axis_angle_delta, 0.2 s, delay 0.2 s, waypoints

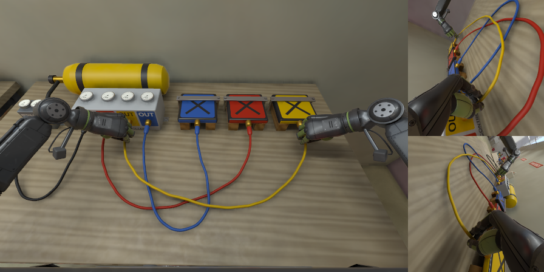R 469 -349 897, 37 0 -93, -1 100 0, 5, tips 19 33 125, 25 53 127, 7 52 127, -10 41 66, -21 39 59. L 477 276 897, 37 0 -93, 1 100 0, 3, tips 18 -36 125, 26 -54 127, 7 -53 127, -10 -40 65, -21 -39 59. Base. Head 0 53. Camera 89 0 1418, 60 0 -80, 0 -100 0

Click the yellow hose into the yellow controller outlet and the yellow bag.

right position: 2.2 -0.1 0.2; rotation: -0.61 -0.59 -0.53 0.5; gripper: 0.0; thumb: 0.1 3.9 -1.7; index: -0.6 -2.0 -0.9; middle: -0.2 -1.7 -1.1; ring: 0.0 0.0 -0.5; little: 0.2 0.0 -0.5
left position: 2.2 0.1 0.3; rotation: -0.01 -0.93 0.36 0.6; gripper: 0.0; thumb: 0.1 -3.5 -1.7; index: -0.7 2.0 -0.9; middle: -0.2 1.7 -1.1; ring: 0.0 0.0 -0.4; little: 0.1 0.0 -0.4
base: 0.0 0.0 0.0
head: -0.2 -0.2
